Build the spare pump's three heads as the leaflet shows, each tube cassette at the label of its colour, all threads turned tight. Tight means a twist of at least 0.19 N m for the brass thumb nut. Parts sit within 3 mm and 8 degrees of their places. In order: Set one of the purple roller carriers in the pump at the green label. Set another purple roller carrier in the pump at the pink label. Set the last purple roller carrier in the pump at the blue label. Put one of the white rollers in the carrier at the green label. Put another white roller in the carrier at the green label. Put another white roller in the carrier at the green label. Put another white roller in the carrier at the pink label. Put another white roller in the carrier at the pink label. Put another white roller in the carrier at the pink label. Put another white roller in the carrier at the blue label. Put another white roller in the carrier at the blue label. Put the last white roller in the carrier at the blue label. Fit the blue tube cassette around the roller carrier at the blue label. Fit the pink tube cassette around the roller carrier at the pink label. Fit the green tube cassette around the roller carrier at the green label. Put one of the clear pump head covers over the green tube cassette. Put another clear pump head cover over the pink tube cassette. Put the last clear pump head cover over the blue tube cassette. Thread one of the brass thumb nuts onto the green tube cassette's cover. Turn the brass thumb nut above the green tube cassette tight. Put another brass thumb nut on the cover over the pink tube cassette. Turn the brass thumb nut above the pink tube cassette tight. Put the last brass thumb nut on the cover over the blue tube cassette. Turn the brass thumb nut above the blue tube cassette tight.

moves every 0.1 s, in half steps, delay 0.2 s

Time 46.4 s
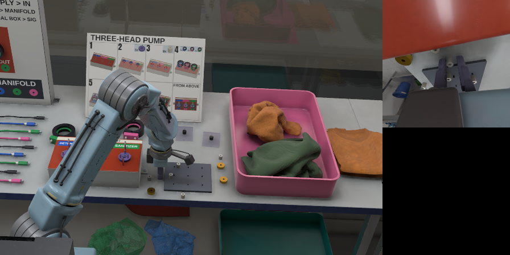C537 R494789565501600500502500600019e471678515

hold
hold
hold
hold
hold
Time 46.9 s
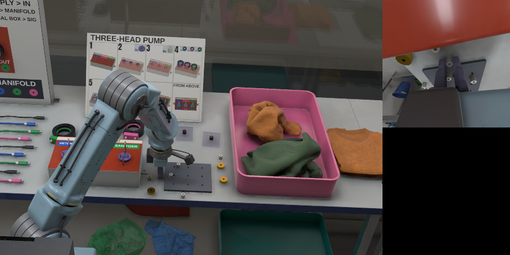C537 R494789565501600500502500600011e471678515

R499494498
R499482498
R493454499
R482418500500496500500
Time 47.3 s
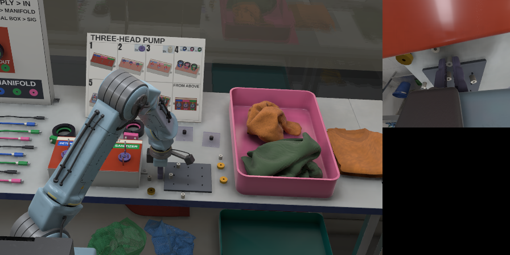C537 R494788565501600500502500600011e470677514

R453396501500488500500
R417394500500480500500
R394422500500474500500
R390460500498474501500
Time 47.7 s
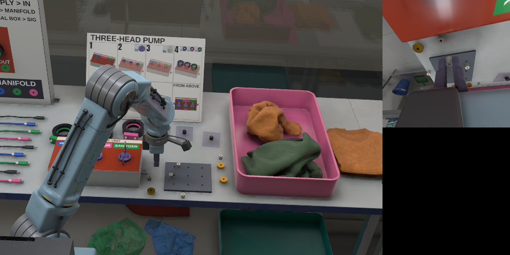C537 R486770565501600501496499600011e458666505

R406490501498478501500
R442506501500486500500
R472510498501492502500
R489506501
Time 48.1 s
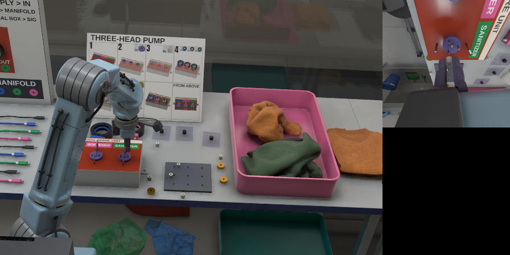C537 R465762565501600501478500598011e449662502

R498502501
hold
hold
R502508499
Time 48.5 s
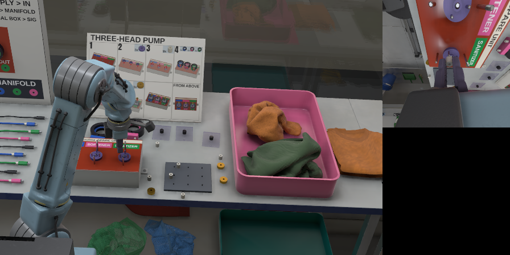C537 R462763565500600501476499597011e449662502

R502514499
R501522502
R501526502
R502524499
